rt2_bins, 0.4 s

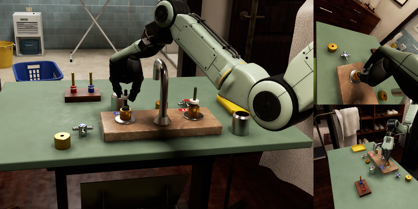R 738 94 914, 0 0 -100, 93 37 0, 10, tips 20 36 148, 21 76 150, 8 52 85, -13 48 76. Base. Camera -83 557 1278, 76 -53 -39, -55 -83 4

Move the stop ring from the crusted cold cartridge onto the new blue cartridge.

0 128 128 169 128 128 128 255 128 128 128 128 128 128 128 128 125 128 129 126 128 128 128
